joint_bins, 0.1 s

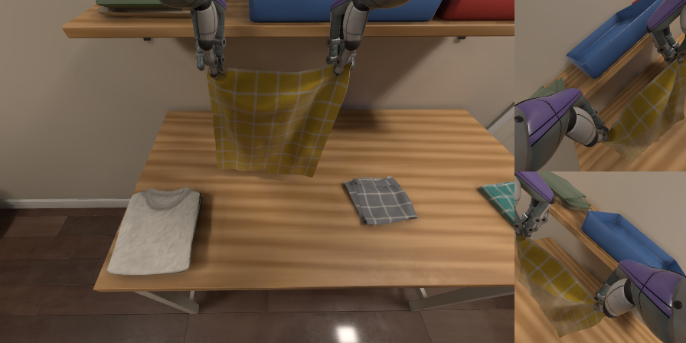R joints 147 48 -105 110 84 -68 53, 528 -136 1143, 0 0 -100, 98 21 0, 0, tips 13 43 123, 22 49 125, 2 48 126, -12 47 122. L joints 145 39 -101 108 82 -70 61, 528 73 1143, 0 0 -100, -98 21 0, 0, tips 15 -40 125, 21 -47 125, 8 -49 126, -13 -47 122. Torso joints 438. Base. Head 0 52. Camera 159 0 1315, 62 0 -78, 0 -100 0

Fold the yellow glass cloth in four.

128 128 128 128 128 128 128 0 128 128 128 128 128 128 128 128 128 128 128 128 128 128 128 128 128 128 128 0 128 128 128 128 128 128 128 128 128 128 128 128 128 128 128 128 128 128
